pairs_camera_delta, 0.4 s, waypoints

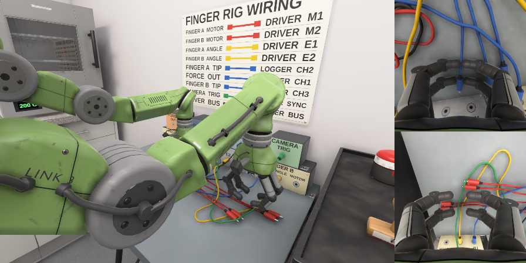R 127 167 481, -1 95 32, -76 -22 61, 21, tips 19 -18 131, 18 18 131, -18 18 131, -18 -18 131. L -51 120 805, -1 95 32, -54 -27 80, 0, tips 19 9 131, 18 -7 131, -18 -14 130, -18 14 130. Base. Camera 370, 1 -95 -32

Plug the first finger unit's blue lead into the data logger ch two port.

R: position x=+0 y=+0 z=+0 grip=-1 thumb thumb_x=+0 thumb_y=+0 thumb_z=+0 index index_x=+0 index_y=+1 index_z=+0 middle middle_x=+0 middle_y=+0 middle_z=+0 ring ring_x=+0 ring_y=+0 ring_z=+0 | L: position x=+0 y=+2 z=+0 rotation rx=-0.1 ry=+0.0 rz=+0.1 grip=-1 thumb thumb_x=+0 thumb_y=-3 thumb_z=-2 index index_x=+0 index_y=+8 index_z=-3 middle middle_x=+0 middle_y=+6 middle_z=-3 ring ring_x=+0 ring_y=-6 ring_z=-3
